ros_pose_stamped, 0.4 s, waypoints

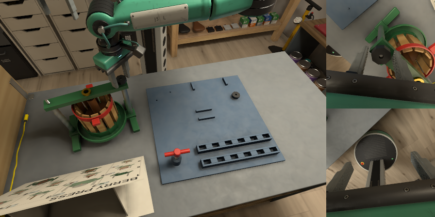R 402 -136 330, 0 0 -100, 0 -100 0, 110. L 558 156 233, 0 0 -100, 95 -31 0, 46. Base. Camera 922 426 684, -53 -18 -83, -30 95 -2
right_pose: {position: {x: 0.4016, y: -0.1358, z: 0.3298}, orientation: {x: 1.000, y: 0.000, z: -0.001, w: 0.000}}
right_gripper: {position: 0.1100}
left_pose: {position: {x: 0.5579, y: 0.1555, z: 0.2326}, orientation: {x: -0.808, y: -0.589, z: 0.002, w: 0.001}}
left_gripper: {position: 0.0465}
base: {forward: 0.0000, left: 0.0000, turn_left: 0.000}

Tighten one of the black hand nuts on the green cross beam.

right_pose: {position: {x: 0.4018, y: -0.1358, z: 0.3301}, orientation: {x: 1.000, y: 0.000, z: -0.001, w: 0.000}}
left_pose: {position: {x: 0.5581, y: 0.1555, z: 0.2333}, orientation: {x: -0.488, y: -0.873, z: 0.000, w: 0.003}}
base: {forward: 0.0001, left: -0.0001, turn_left: 0.000}
